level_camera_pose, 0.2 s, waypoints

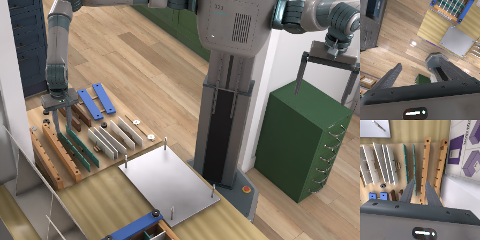R -368 1300 1446, 1 100 1, -87 1 -49, 37. L 486 866 1171, 0 100 0, -96 0 28, 128. Base. Camera 2320, 5 65 76, 100 -7 0
R408825612501600501413501451037 L622716543500600500404500528128 B500500500

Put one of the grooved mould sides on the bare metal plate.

R402840611500600500416501445037 L622717543500600500404500528128
